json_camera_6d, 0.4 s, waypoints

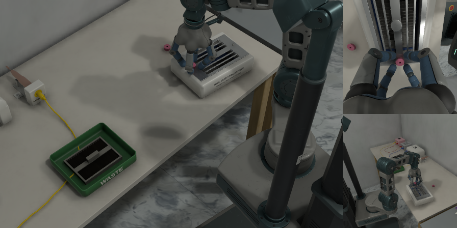R 64 -155 1740, -1 66 75, -20 74 -65, 33, tips 0 -26 158, 26 0 157, 0 26 158, -27 0 158. Camera 1290, 1 -66 -75
{"arm": {"position": [0.064, -0.155, 1.740], "rotation": [0.980, 0.154, -0.128, -0.200, 0.735, -0.647], "gripper": 0.033, "thumb": [0.000, -0.026, 0.158], "index": [0.026, 0.000, 0.157], "middle": [0.000, 0.026, 0.158], "ring": [-0.027, 0.000, 0.158]}}

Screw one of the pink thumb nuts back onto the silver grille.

{"arm": {"position": [0.064, -0.156, 1.739], "rotation": [0.793, -0.454, 0.407, 0.610, 0.599, -0.520], "gripper": 0.022, "thumb": [0.000, -0.019, 0.158], "index": [0.022, 0.000, 0.157], "middle": [0.000, 0.021, 0.158], "ring": [-0.022, 0.000, 0.158]}}
